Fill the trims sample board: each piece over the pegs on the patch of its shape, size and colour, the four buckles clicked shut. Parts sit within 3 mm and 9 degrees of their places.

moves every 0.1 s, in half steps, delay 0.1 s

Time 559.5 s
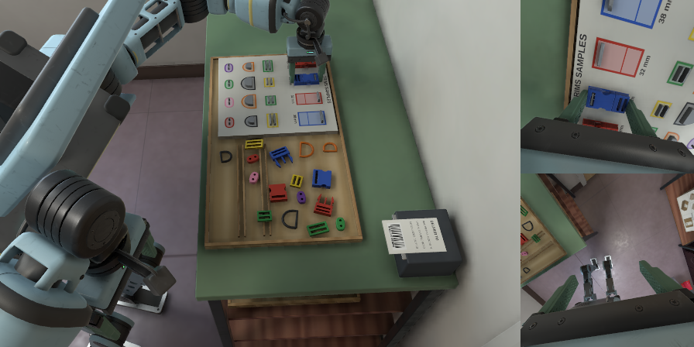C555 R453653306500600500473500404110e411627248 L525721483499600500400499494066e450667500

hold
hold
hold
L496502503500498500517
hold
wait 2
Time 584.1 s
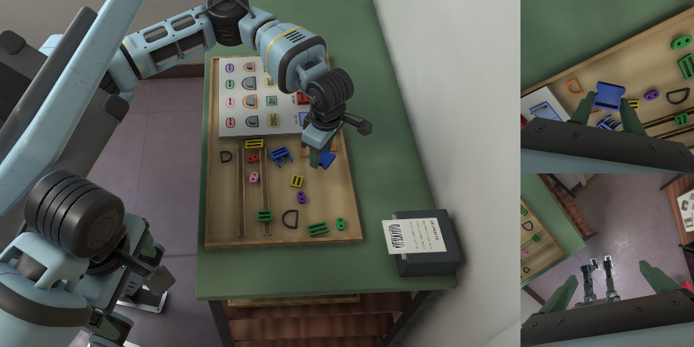C555 R453654306500600500473500404110e412628248 L530714413500600501431500428045e477659470

L504494546500588500500
L504498546500588500500
L503500543500588500500
L505500544500588500500
L504500546500586500500e487502523
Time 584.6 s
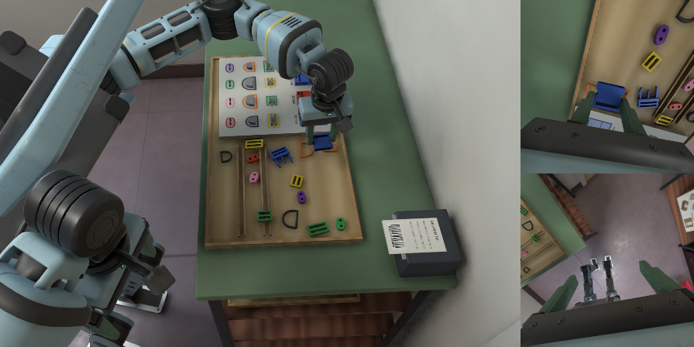C555 R453653306500600500473500404110e412628248 L531713426500600500400500508045e473661477

L504502546500588500500e487502523
L505502544500588500500e487502520
L505506544502588501500e487504518
L505504544500588500500e486504517
L503508543500586500500e485506519
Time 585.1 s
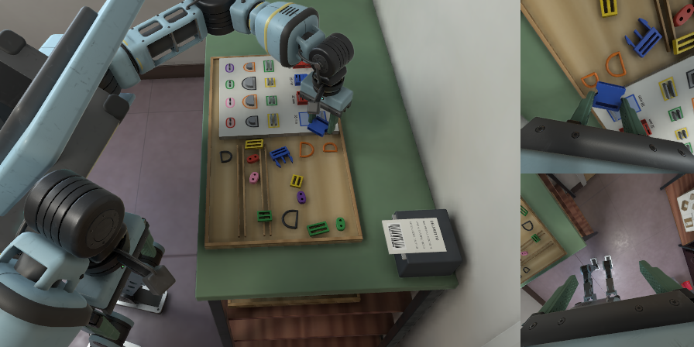C555 R453654306500600500473500404110e412628248 L532714438499600501437499578045e469662482

L505508544500584500500
L504512541500576500500
L504512534500556500500
L502512524501536498500
L500506512501518498500
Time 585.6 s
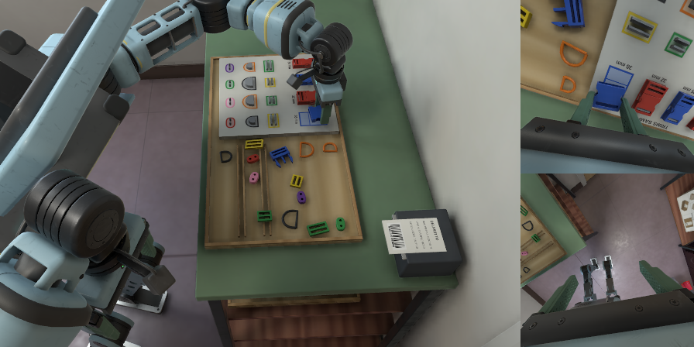C555 R453653306500600500473500404110e412628248 L533717448499600500489499599045e467664486

hold
hold
hold
L501506498
L498510499501500498500
L498514499
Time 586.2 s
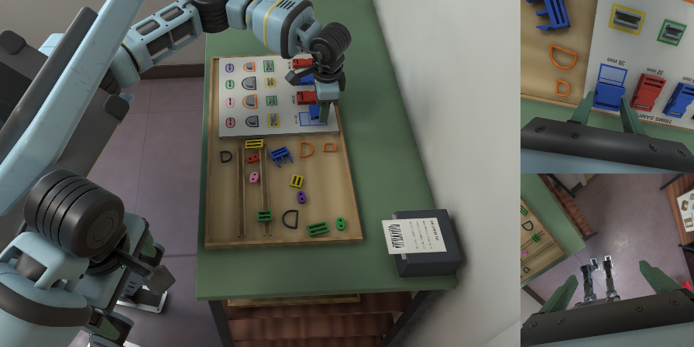C555 R453653306500600500473500404110e412628248 L533718448500600501494499600045e466664486

L500514500
L502514501
L500512500
L500508500
L500504500498500499512
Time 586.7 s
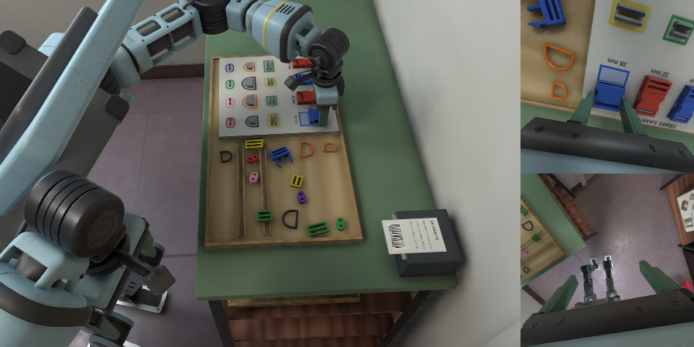C555 R453653306500600500473500404110e412628248 L533721448500600501494499600045e466665486

hold
hold
hold
L500498500
L500490500
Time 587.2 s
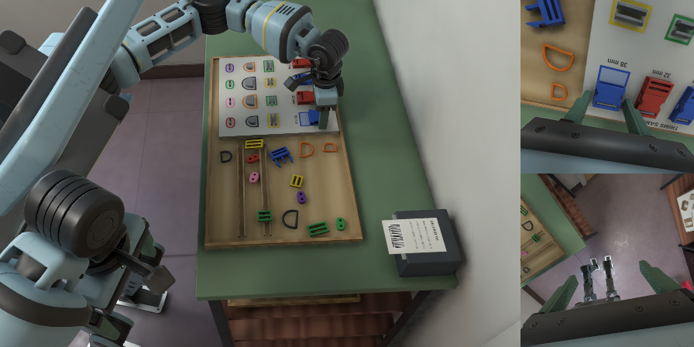C555 R453653306500600500473500404110e412628248 L533722448501600501494500600057e466666487

L498478499
L494466494500496500500
L486462488500486500500
L477468476500464500500
Re498500499 L469480469499444502500e496486503
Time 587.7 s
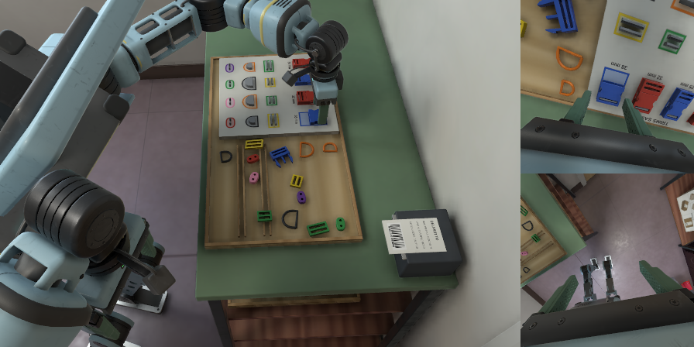C555 R453653306500600500473500404110e412628248 L530714446501600501481500598057e465663487

L465490464499428502500
L463494463499418502500
L463498463499414502500
L463498463499414502500
L461500462499414502500e497496501
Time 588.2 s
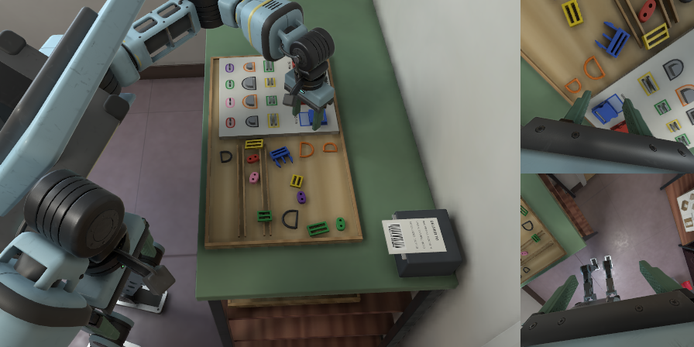C555 R453653306500600500473500404110e412628248 L521712436500600501420500560057e464662488

L461504462499414502500e501494498
L463506463500412500500e502494497
L463508463500414500500e501496498
L463510463499416502500
L465510464499422502500
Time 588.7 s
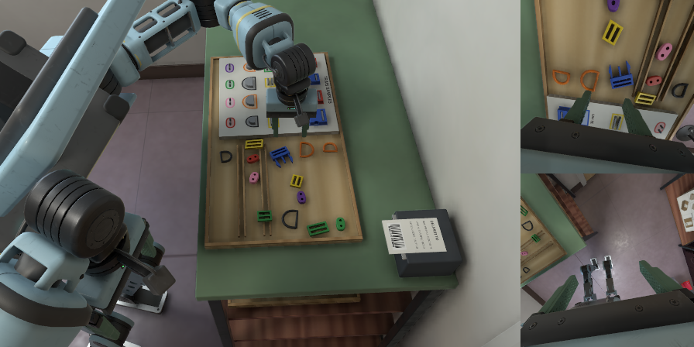C555 R453653306500600500473500404110e412628248 L510714425499600501402500478057e465661487

L473512471500442500500
L481512480500462500500
L491508491
L499504497499494502500
L500500500
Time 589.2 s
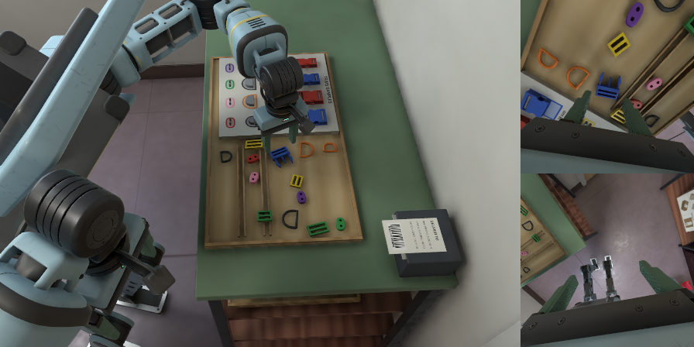C555 R453653306500600500473500404110e412628248 L506716421499600501410499455057e466662486

L500500500500500500500
hold
L500510500
L500520500499500497500
L502526501
L500526500500500500500
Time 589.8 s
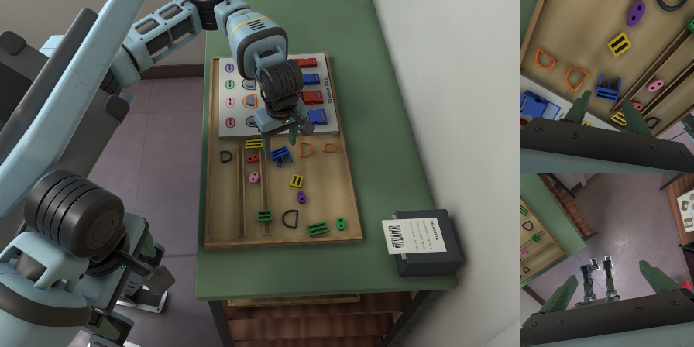C555 R453653306500600500473500404110e412628248 L506719421500600500410500455057e466663486

L500524500
L500518500
L500510500
L500504500500500500460
L500502500500500500460
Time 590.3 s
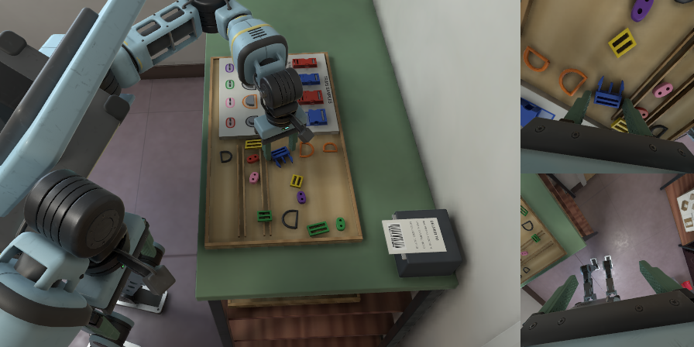C555 R453653306500600500473500404110e412628248 L506723421500600501410500456057e466664486

L500500500500500500460
L500500500500500500490
L500498500500500500490
L500490500500500500490
L499478502e499486502
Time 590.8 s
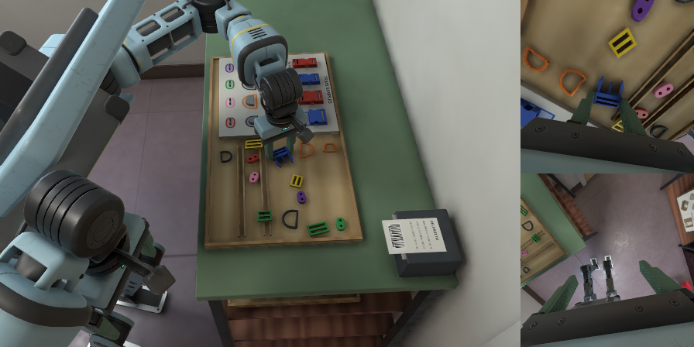C555 R453653306500600500473500404110e412628248 L506722421500600500410500456045e466664486

L501466507500494500500
L503458515500486500500
L508464530500468500500
L512476544500448500500
L516486550500436500500
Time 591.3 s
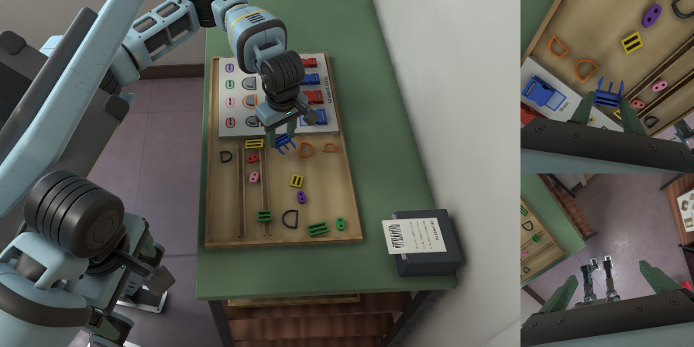C555 R453653306500600500473500404110e412628248 L508714427500600500423500436045e463662489

L515492552500430500500
L515498552500428500500
L515502552500430500500e480500516
L516504550502430501500e483498514
L516506550500434500500e483502514
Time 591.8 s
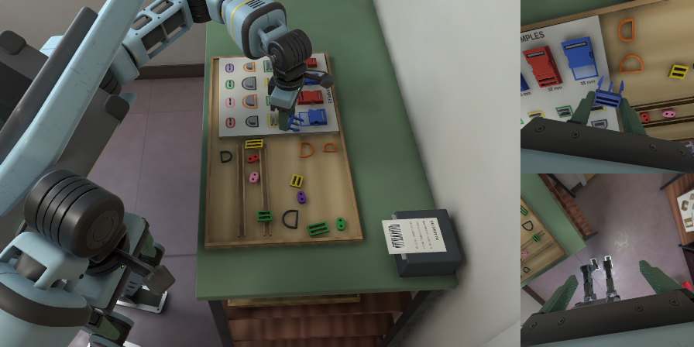C555 R453653306500600500473500404110e412628248 L512713442499600501484501401045e457662494

L511512538500448500500
L507512525500466500500
L505508512500482500500
hold
hold
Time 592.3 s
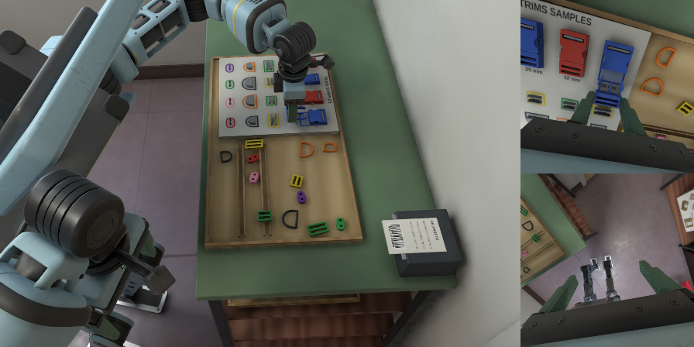C555 R453653306500600500473500404110e412628248 L514715447499600500507500400045e455664496

hold
L500508500501500498500
L500514500502500497500
L499518502
L502518501501500498500
L504514500
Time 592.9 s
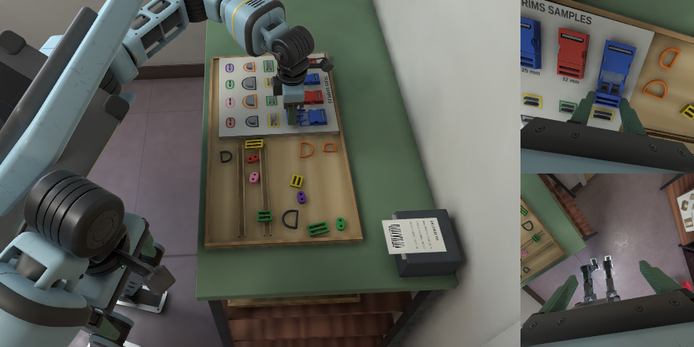C555 R453653306500600500473500404110e412628248 L514719447501600501507501400045e454665497

L509508500
L518502501
L524500502
L529500502
L530500501
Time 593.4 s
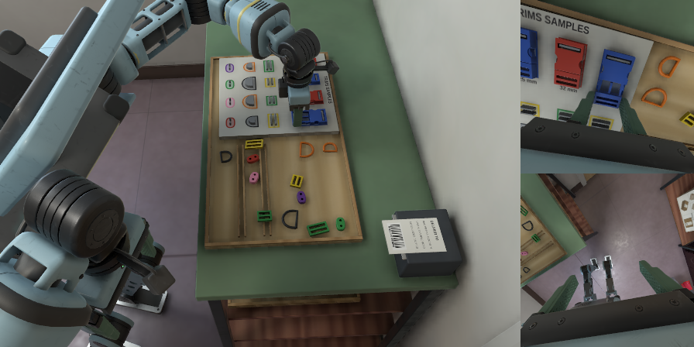C555 R453653306500600500473500404110e412628248 L520720448501600501507501400045e457664494

L522500501
L513500501500500500510
L506500501
hold
hold
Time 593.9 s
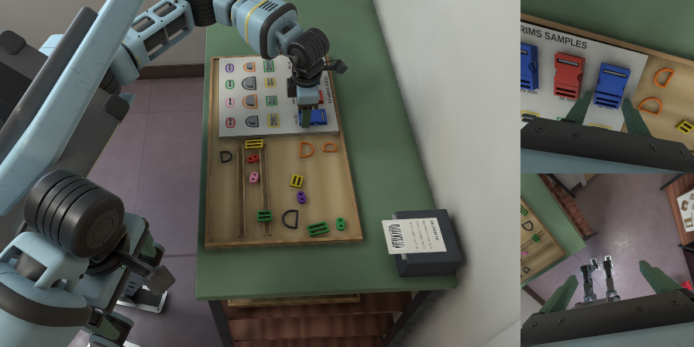C555 R453653306500600500473500404110e412628248 L522720448501600501507501400055e459664493

hold
L500496500
L500492500500504500500
L503488499500522500500
L507488499502546501528
L509492500502574501500e507494495
L512498500501594503500e508494493
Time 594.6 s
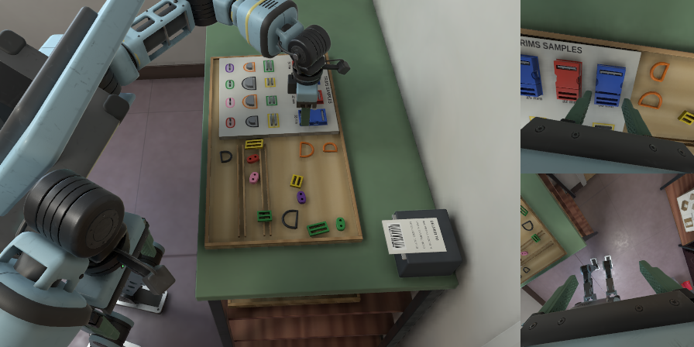C555 R453653306500600500473500404110e412627248 L523717448501600502474502403070e460664492

L513500501501602503500e510498494
L513502501501606503500e510502494
L513500501499606502500e508500493
L513500501500602500500e507500492
L511502501500584500500e507500495
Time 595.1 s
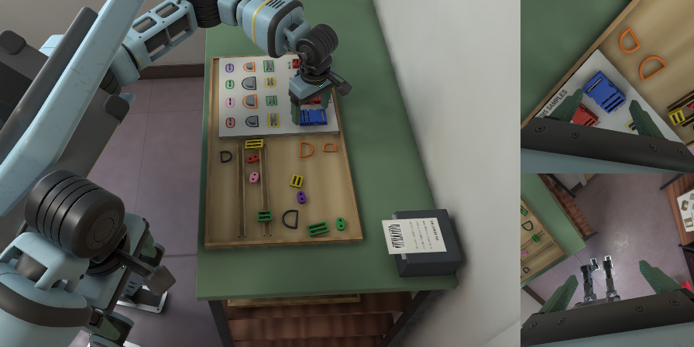C555 R453653306500600500473500404110e412628248 L527717448500600501406500465083e463663490

L507506499500562500500e505500496
L504512500500534500500
L502518501500512500500
L500516500
L500512500500500500460
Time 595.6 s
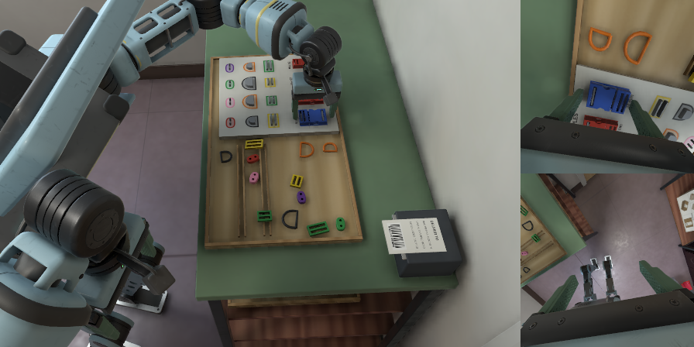C555 R453653306500600500473500404110e412628248 L528720448499600501400500494083e463664489

L500508500500500500460
L500504500500500500460
L500504500499500502460
L500506500498500503460
L502514501499500506460
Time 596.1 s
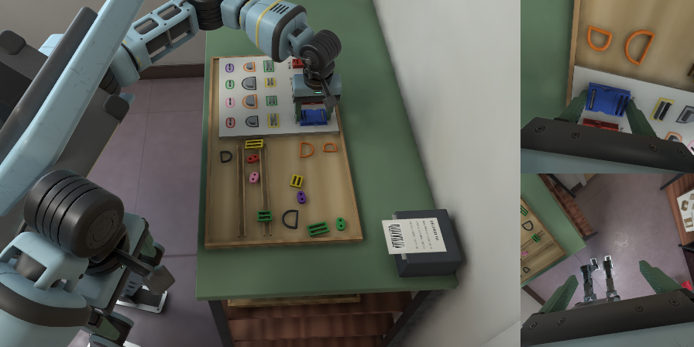C555 R453653306500600500473500404110e412628248 L528722448499600501400499494066e464664489

L503522499500500512460
L507530499499500513500
L511538501
L512540502499502511500
hold
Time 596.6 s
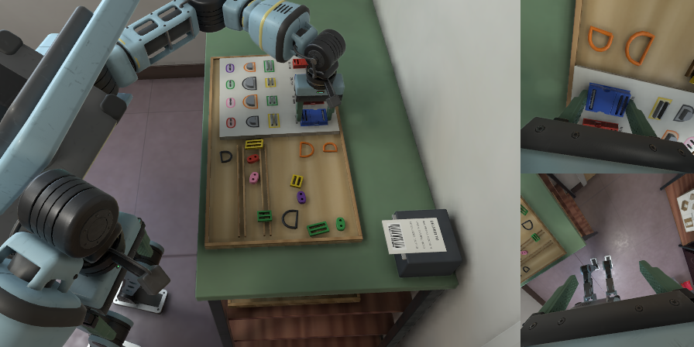C555 R452653306500600500473500404110e412628248 L529721448496600501400496493066e465665487

L510540503
L508538502
L503530502500502509500
L494522503500502504500
L492512502500502500500
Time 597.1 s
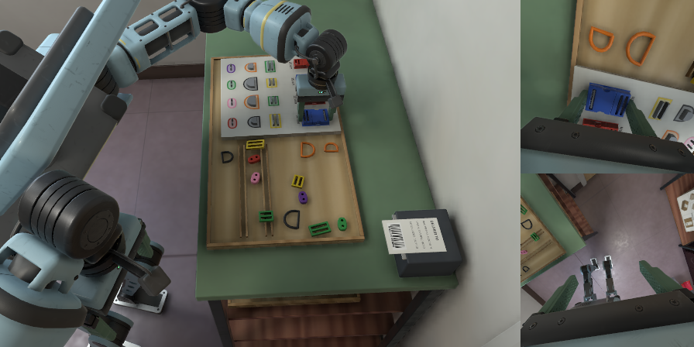C555 R452653306500600500473500404110e412628248 L529721448496600501400496493066e465665487

L490504501500502496500
hold
hold
L496502500
hold
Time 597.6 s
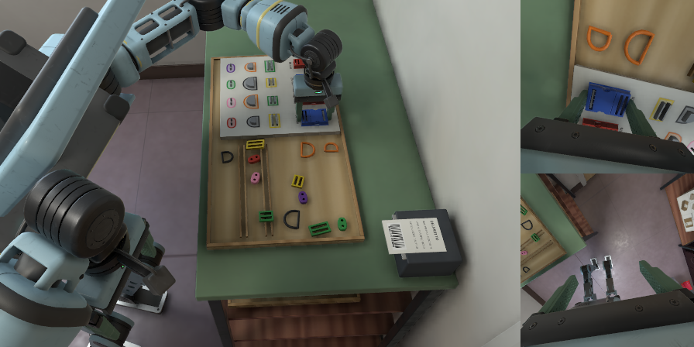C555 R453653306500600500473500404110e412628248 L528722448500600501400500494066e464665489

hold
hold
hold
L497502501500500500517
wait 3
L500496500
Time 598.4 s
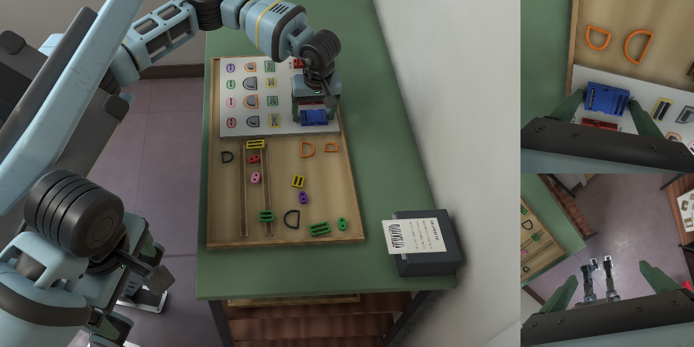C555 R453653306500600500473500404110e412628248 L528722448500600501400500494083e463665489

L500484500
L499470490
L498458471500498500500
L498460446500496500500
L500472422500494500500e530478462
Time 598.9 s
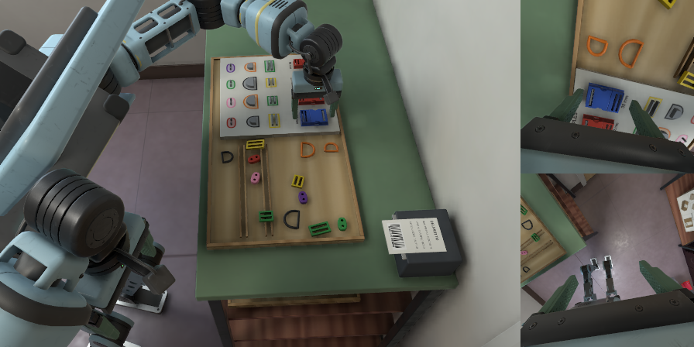C555 R453653306500600500473500404110e412628248 L528713440500600500400500492083e465662487

L499486408500494500474
L497490402500494500500
L497496402500492500500
L499500403500492500500
L497502402500494500500
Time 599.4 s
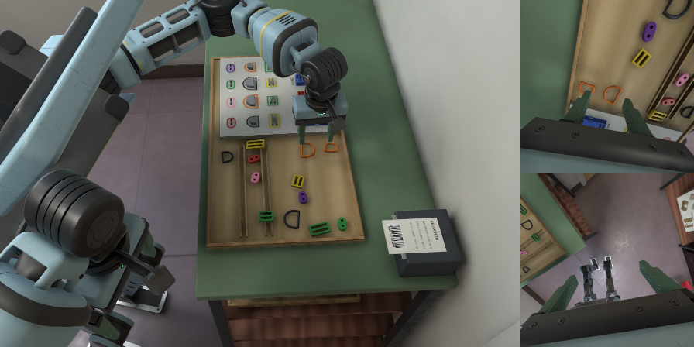C555 R453653306500600500473500404110e412628248 L528712417500600501401500486057e475659473

L497504402500494500500e533488433
L497506402500494500500
L499506403500494500500
L499508403497494501500
L499512403498492499500
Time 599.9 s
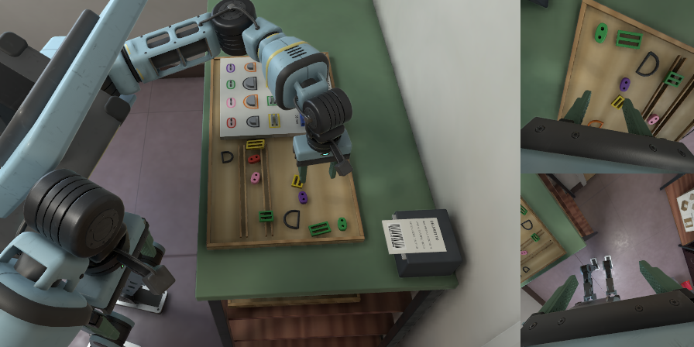C555 R453653306500600500473500404110e412628249 L527713391499600501402500480057e484658454

L499514408500492500500
L499516417500494500500
L499516436500494500500
L500514459498494499500
L498510478498496499500
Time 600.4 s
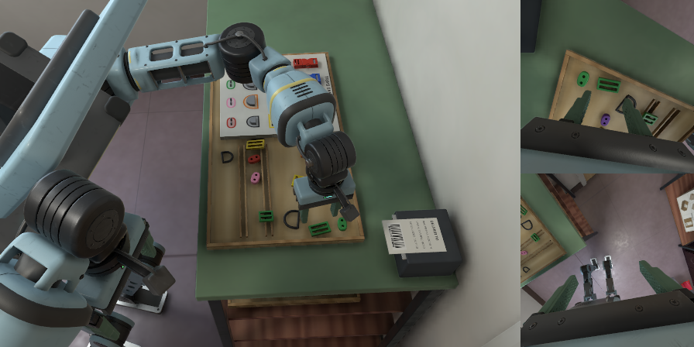C555 R453653306500600500473500404110e412628249 L527717371500600501404500473057e487660437

L499504493
hold
hold
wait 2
L504504497500498500500
L506508497
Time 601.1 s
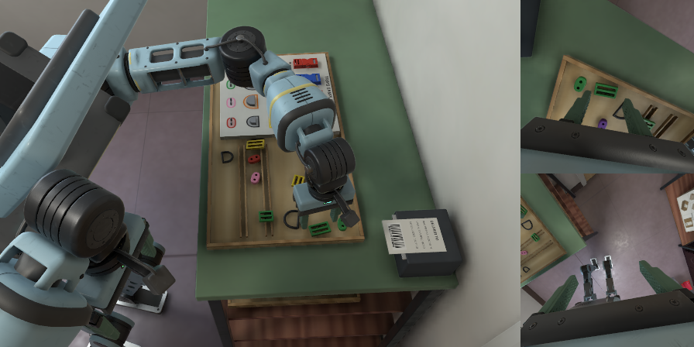C555 R453653306500600500473500404110e412628249 L527718370500600500404500472057e488660436

L506510497
L504512497500498500500
L503520499
L500524500
L500524500
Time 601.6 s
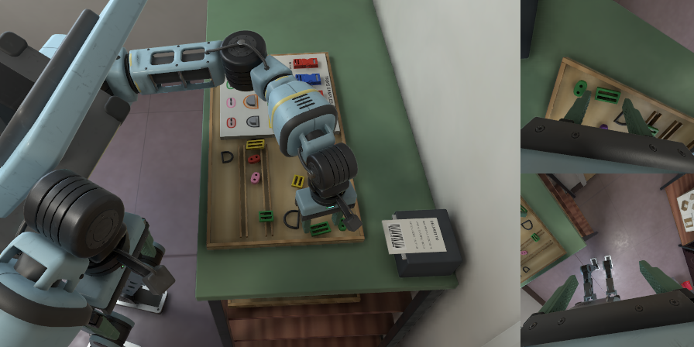C555 R453653306500600500473500404110e412628249 L528722370500600500404500471057e488663435

L500520500
L500512500
L500506500
hold
hold
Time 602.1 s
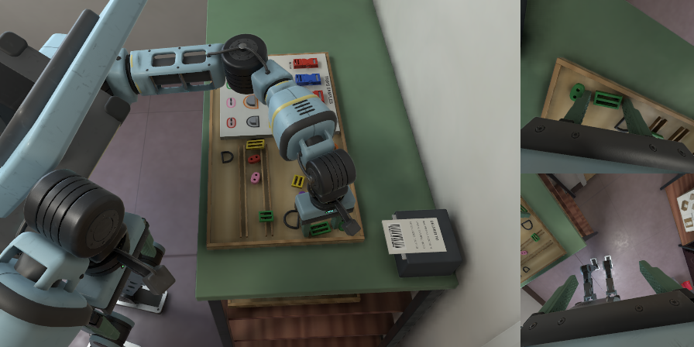C555 R453653306500600500473500404110e412628249 L528725370500600500404500472057e488664435

L500500500500500500460
L500500500500500500460
L500500500500500500460
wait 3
L500500500500500500460
L500500500500500500490
L500498500500500500490
L500490500500500500490
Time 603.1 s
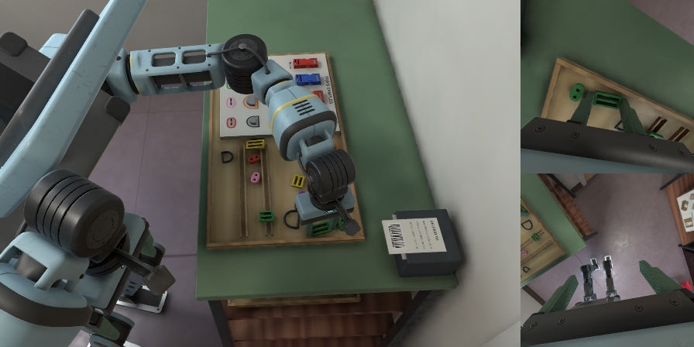C555 R453653306500600500473500404110e412628249 L528725370500600500404500472045e488664435

L499478502
L496464519500496500500e497472514
L492454539500488500500e494468540
L485460567500480500500
L477480595502474501500
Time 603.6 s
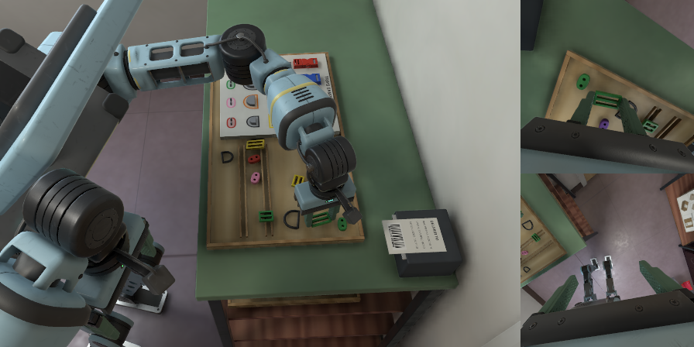C555 R453654306499600500473500404110e412629248 L526717378500600501407500464045e486659443

L481478604500472500500
L477488606501470503500
L475490605502470501500
L476492604500470500500e456494590
L477496606500470500500
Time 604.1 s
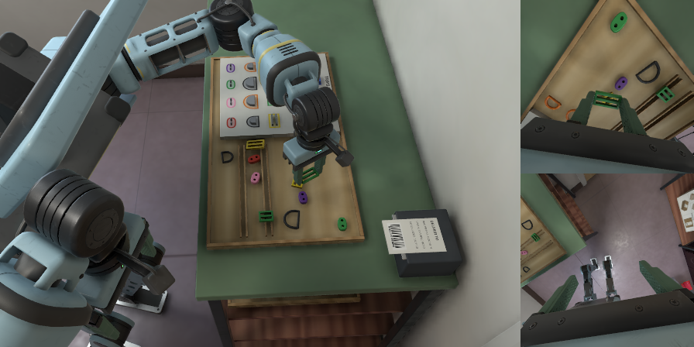C555 R453653306500600500473500404110e412628248 L521713403500600501418501442045e477657469

L478496605500470500500
L478500605501472503500
L478498605502472501500
L477500606502470501500
L478500605500470500500
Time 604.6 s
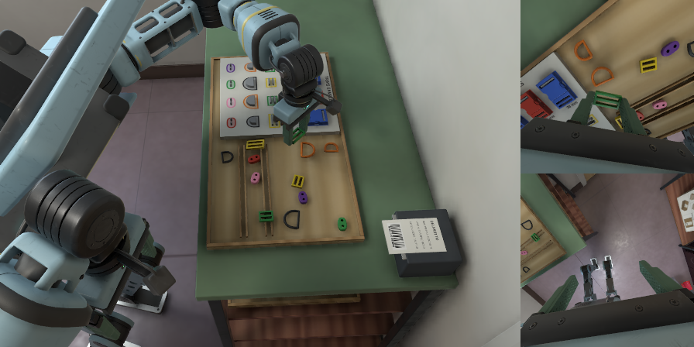C555 R453654306500600500473500404110e412628248 L514712431500600501437500422045e462661490

L478500605500470500500
L478502605500470500500
L478502605500472500500
L478504605502472501500
L478506605502470501500
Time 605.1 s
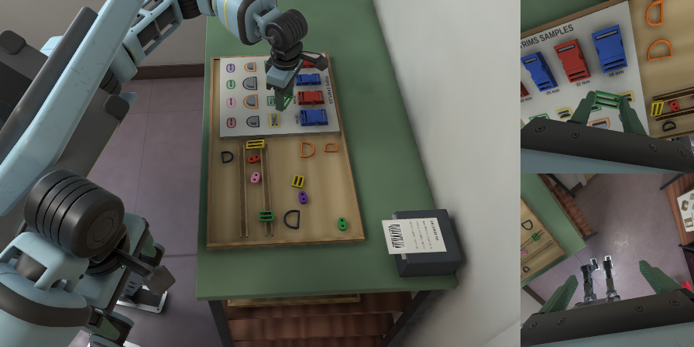C555 R453653306500600500473500404110e412628248 L508713459500600500461500408045e444666504

L478508605500470500500
L477508606500470500500
L479510603502470501500
L480512592502470501500
L483512575500472500500e463514509
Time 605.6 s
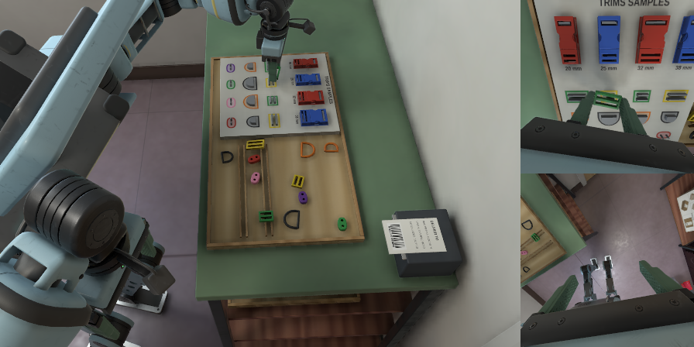C555 R453653306500600500473500404110e412628248 L502715487499600500488500401045e429670510

L489510553500474500500e476514505
L494508531500478500500
L499504513
L500500504503496499500
hold
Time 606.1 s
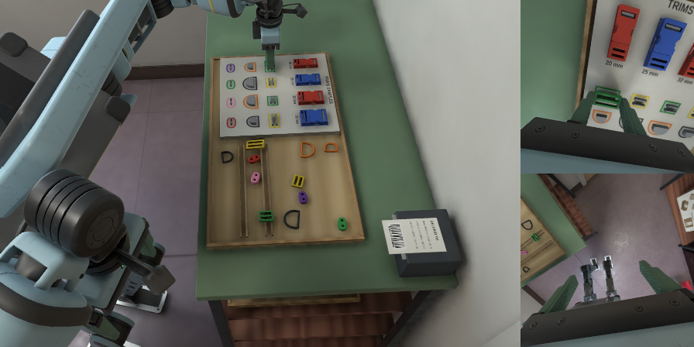C555 R453653306500600500473500404110e412628249 L500717498499600501506501400045e425672511

L500500500500500500500
hold
hold
L498506499499500502500
L498512499
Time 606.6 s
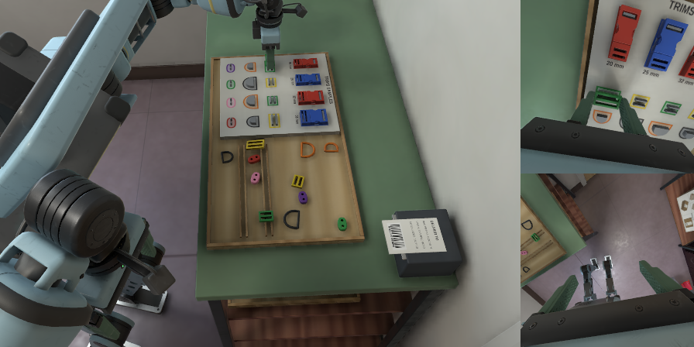C555 R453653306500600500473500404110e412628249 L500717498499600501506501400045e425672511

L498516499
L500514500
L500512500
L500512500
L500508500
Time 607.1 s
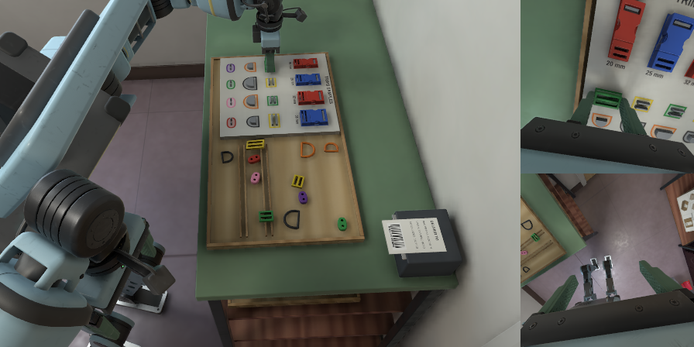C555 R453653306500600500473500404110e412628249 L500721497498600500506500400045e425672511

L500504500500500500510
hold
hold
hold
L500498500
L500490500
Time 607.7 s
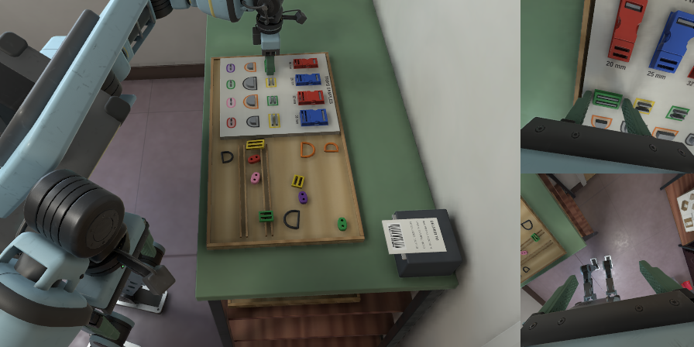C555 R453653306500600500473500404110e412628249 L500722497498600500506500400055e425672511

L502478497
L504464481500494500500
L506458460500488500500
L512466429500478500500
L517480404500468500483
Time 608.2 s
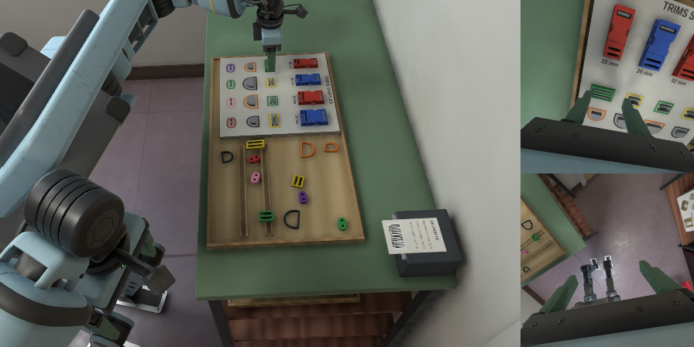C555 R453653306500600500473500404110e412628249 L501713489499600500515500401055e429671510

L518490393500464500500e552482481
L519494392499462502500e557478477
Re498496499 L519496392500462500500e561474472
L518500391500462500500e562476468
L519498392500462500500e564476463
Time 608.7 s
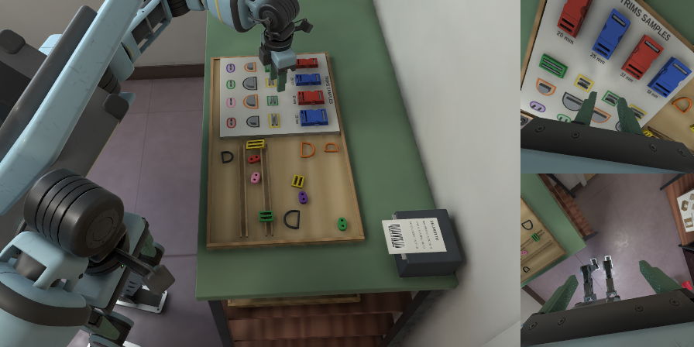C555 R453654306500600500473500404110e411628248 L506712463499600501545501410038e444665503

L519502392500464500500
L519506392500464500500
L519506392500462500500
L519506392498462499500
L519508392498462499500e561480436
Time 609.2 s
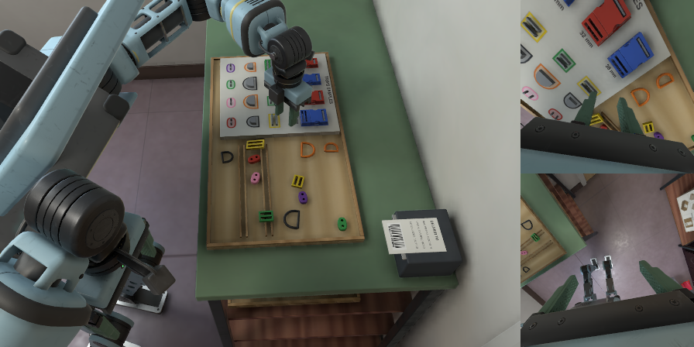C555 R453653306500600500473500404110e411627248 L511712434499600501572502431038e463660489

L518510393498462499500e562482427
L519512396500462500500e555484426
L516516406500464500500e550494427
L514514423500464500500
L509512448498468499500
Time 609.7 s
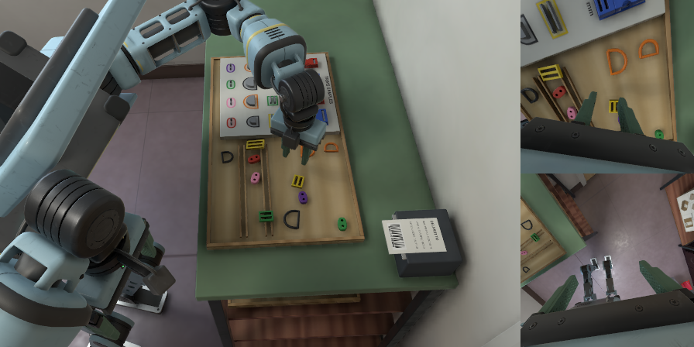C555 R453653306500600500473500404110e411627248 L517716405499600501593501462038e477657470

L506510469499474497500
L502506488499486497500
L502502497500496500500
hold
L500500500
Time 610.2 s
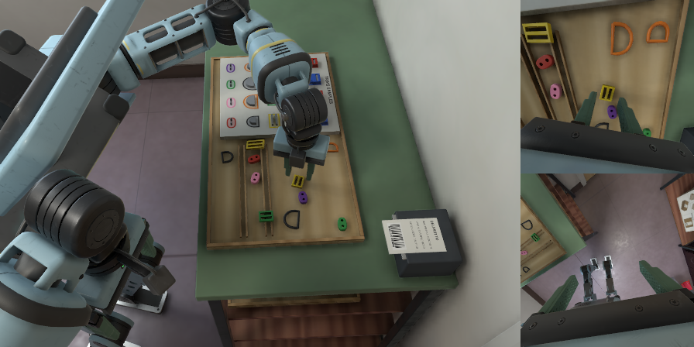C555 R453653306500600500473500404110e411627248 L518718401500600501597501474038e479658467

hold
hold
L499510502
L497520501
L498526499
L500528500
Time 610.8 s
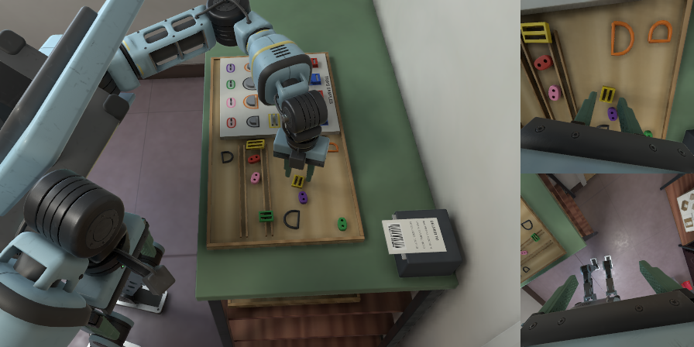C555 R453653306500600500473500404110e411627248 L517721401500600501596500474038e479659467

L500524500
L500518500
hold
L500504500
L500502500500498500462
